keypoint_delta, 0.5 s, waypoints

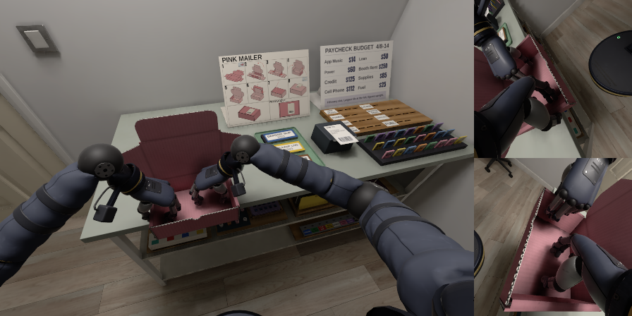R -81 512 337, 1 100 1, -100 1 -1, 52, tips 15 13 124, 24 81 125, 6 79 125, -10 40 66, -21 39 60. L -212 483 262, -26 96 -6, -93 -27 -26, 26, tips 15 -25 123, 23 -66 124, 6 -67 123, -10 -40 61, -21 -39 55. Base. Head -12 45. Camera 1330, 0 70 71, 100 0 0

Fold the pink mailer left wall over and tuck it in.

R496521499521494500506503499t500500500i501509502m501505502r500500499l500500500 L508517505495494498458490488t503470490i499508499m500510498r499499497l500498497 B500500500
